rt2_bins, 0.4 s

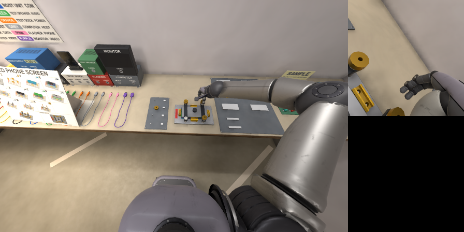R 577 -142 65, 0 0 -100, 99 15 0, 47, tips 11 7 105, 20 66 105, 5 66 105, -8 34 55. Base. Head 2 58. Camera 118 0 597, 53 2 -85, 4 -100 0

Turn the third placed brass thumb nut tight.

0 143 126 128 128 128 128 147 128 130 128 128 128 128 128 128 128 128 128 128 128 128 128 128 128
